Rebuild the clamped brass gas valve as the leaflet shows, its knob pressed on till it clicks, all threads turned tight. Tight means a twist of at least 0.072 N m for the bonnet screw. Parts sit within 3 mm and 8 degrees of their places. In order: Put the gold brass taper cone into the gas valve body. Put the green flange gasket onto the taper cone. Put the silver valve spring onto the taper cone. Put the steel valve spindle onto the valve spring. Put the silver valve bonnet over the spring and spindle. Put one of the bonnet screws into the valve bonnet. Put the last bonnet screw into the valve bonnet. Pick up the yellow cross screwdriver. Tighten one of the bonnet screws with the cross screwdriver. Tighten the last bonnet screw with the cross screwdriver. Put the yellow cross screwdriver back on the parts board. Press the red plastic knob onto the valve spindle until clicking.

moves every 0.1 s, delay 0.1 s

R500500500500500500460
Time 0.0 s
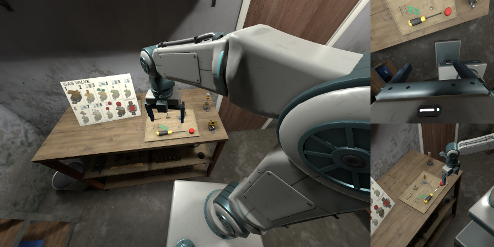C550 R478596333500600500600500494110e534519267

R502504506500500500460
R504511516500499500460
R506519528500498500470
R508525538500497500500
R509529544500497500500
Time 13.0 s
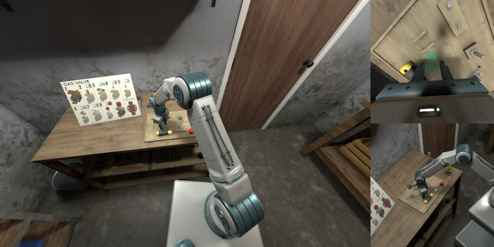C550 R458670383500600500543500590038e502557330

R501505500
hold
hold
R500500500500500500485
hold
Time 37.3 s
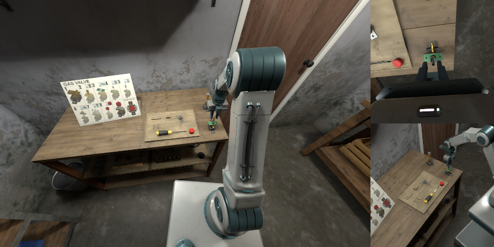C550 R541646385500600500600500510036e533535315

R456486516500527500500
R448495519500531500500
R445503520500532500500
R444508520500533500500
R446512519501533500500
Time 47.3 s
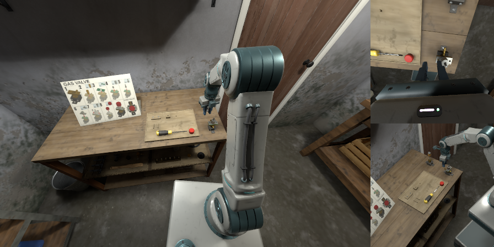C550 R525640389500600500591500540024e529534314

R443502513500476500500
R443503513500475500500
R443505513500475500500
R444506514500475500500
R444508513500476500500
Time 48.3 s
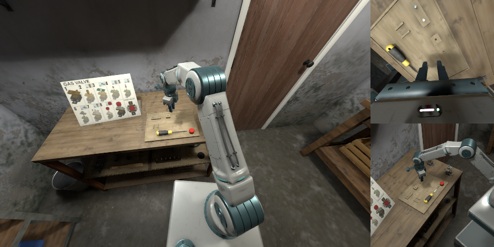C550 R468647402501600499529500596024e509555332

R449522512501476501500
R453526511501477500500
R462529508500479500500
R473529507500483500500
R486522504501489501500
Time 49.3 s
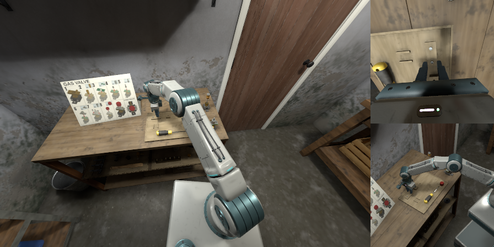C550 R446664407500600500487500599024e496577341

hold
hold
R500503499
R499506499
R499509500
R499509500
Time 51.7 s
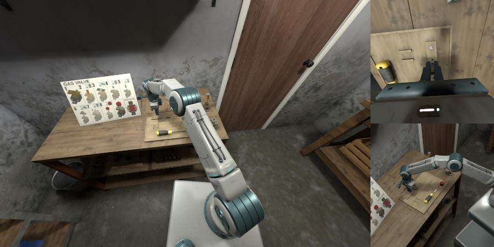C550 R447657406500600500487500599008e499570338

R542466489
R551474487
R555479486e531461480
R557484486
R557486485
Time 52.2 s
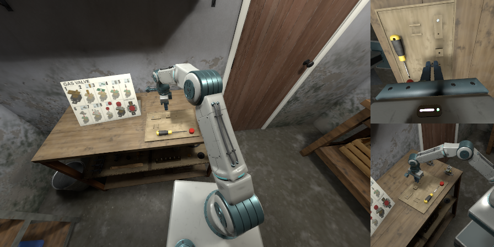C550 R470643401500600500487500599008e514550329

R558489485
R558491485
R558493485
R558494485
R559495484
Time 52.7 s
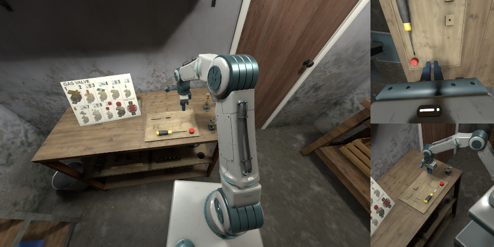C550 R499638393500600500487500599008e529538319

R559498484
R558501485
R556506486
R548515487
R539525490
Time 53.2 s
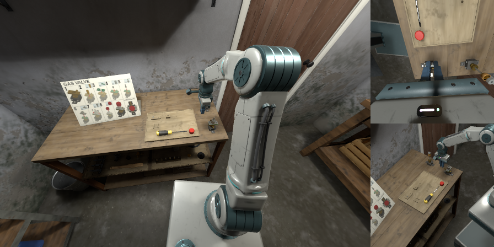C550 R527639386500600500487500599008e540533312

R524532494
R512533497
R503525499
R500515500
R500506500
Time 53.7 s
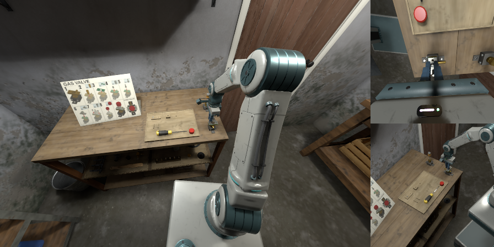C550 R536652384500600500487500599008e543536317

hold
hold
R500500500
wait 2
R500501501
R500503501
R500505501
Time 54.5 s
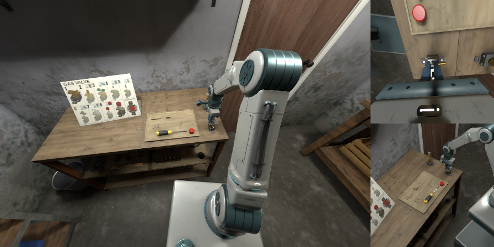C550 R536654384500600500487500599008e543537318

R499507500
R499507500
R500507500
R501506500
R500505500
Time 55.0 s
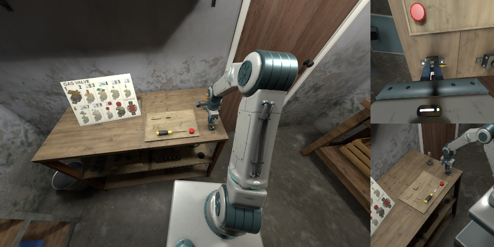C550 R536657384500600500487500599008e543538320

R500503500
hold
hold
R500503500500500500518
hold
hold
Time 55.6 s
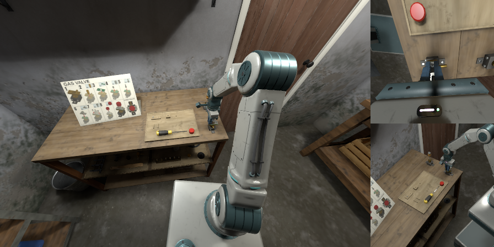C550 R536658384500600500487500599026e543539320

hold
R500493500
R500481500
R496468501
R489460502
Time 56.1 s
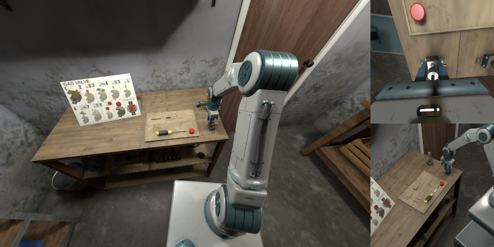C550 R536655384500600500487500599026e543537318

R476464505
R462474509
R451486512
R445494513
R442499513
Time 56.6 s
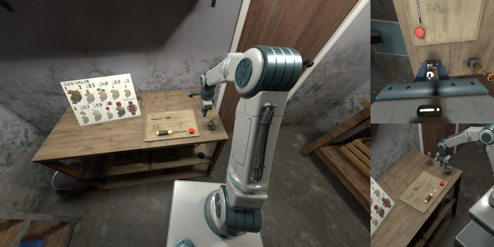C550 R519640388500600500487500599026e536535316

R441502513
R441504513
R442505513
R442507513e469519517
R443508513
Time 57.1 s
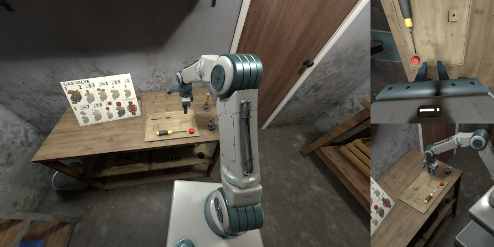C550 R490641394500600500487500599026e522543325

R442510513
R443511513
R443513513
R444515512
R446518512
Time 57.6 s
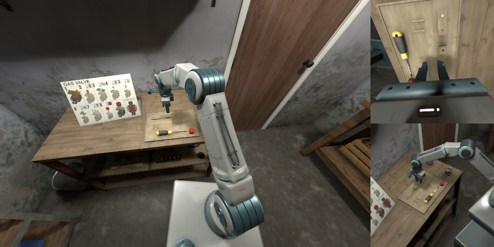C550 R461647400500600500487500599026e505558333

R448523512
R455527510
R464531508
R477527506
R488520503
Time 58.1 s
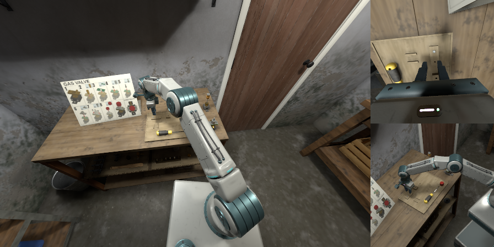C550 R439660405500600499487501599026e491580339

R496510501
R499504500
hold
hold
hold
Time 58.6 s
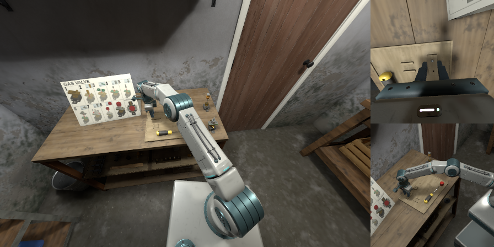C550 R437664406500600500487500599026e490582340

hold
R501503500
R501506500
R501509500
R501508501
R501507500
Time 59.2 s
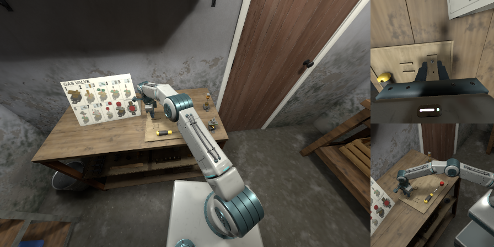C550 R437666406500600500487500599026e490583340

R501505500
R500503500
hold
R500500500
R500500500500500500474
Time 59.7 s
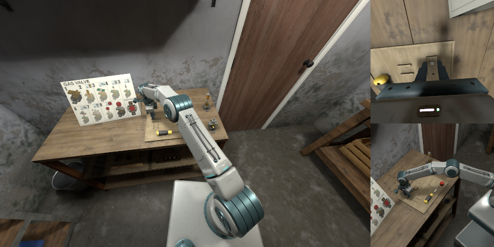C550 R437668406500600500487500599026e490584340

R500500500
hold
hold
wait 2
R500497500
R501493500
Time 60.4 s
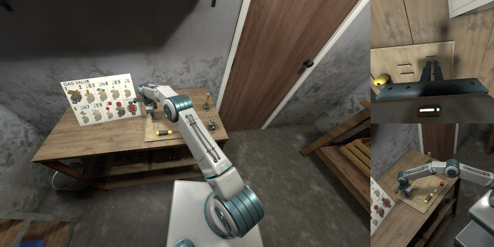C550 R437668406500600500487500599008e490584340

R501485500
R503477499
R508467498
R516462497
R530462495
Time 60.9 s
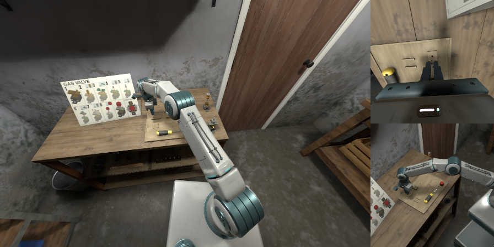C550 R440656405500600500487500599008e493575338

R541467492
R550474490
R554480490
R556485490
R556487489
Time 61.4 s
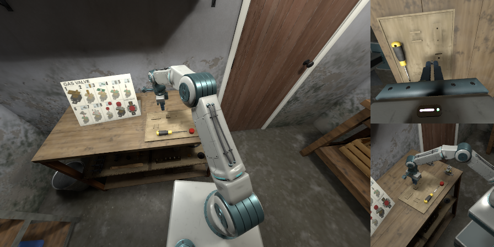C550 R461644402500600500487500599008e506558333

R557489489
R558490489
R558492489
R558493489
R558494489
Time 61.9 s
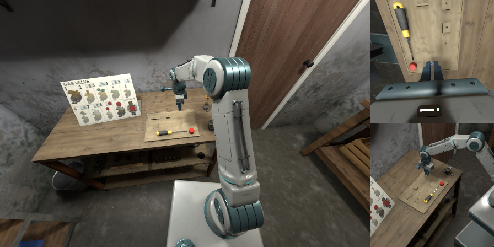C550 R490639396500600500487500599008e523543325

R558495490
R558496489
R558497489
R558498489
R558500489e518492487
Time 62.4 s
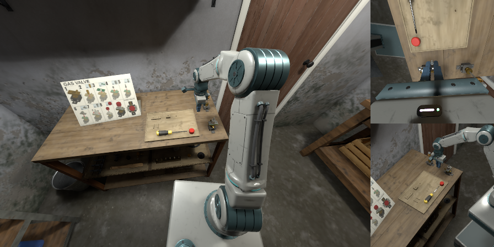C550 R522637390500600500487500599008e538535315

R557503489
R555507489
R547517491
R536526494
R520533496
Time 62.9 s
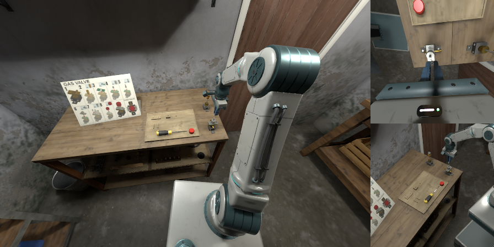C550 R545641386500600500487500599008e545533312

R509532499
R503523499
R501513500
R500505500500500500500
hold
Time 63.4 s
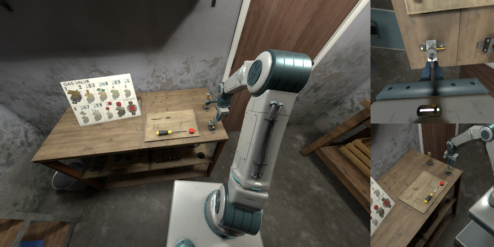C550 R549653385500600500487500599008e548538318

hold
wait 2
R500501500
R499503500
R499505500
R500507501
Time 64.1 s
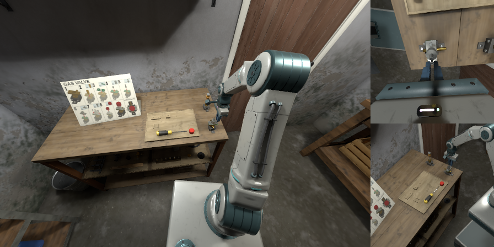C550 R549654386500600500487500599008e548538318

R500508500
R500508500
R500506500
R500505500
hold
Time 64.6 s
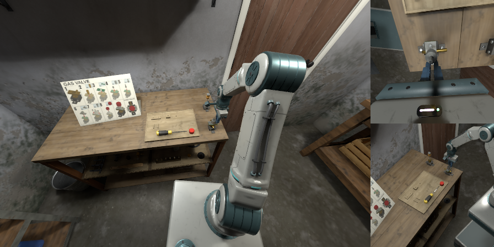C550 R549657386500600500487500599008e549539320

hold
R500503500500500500518
hold
hold
hold
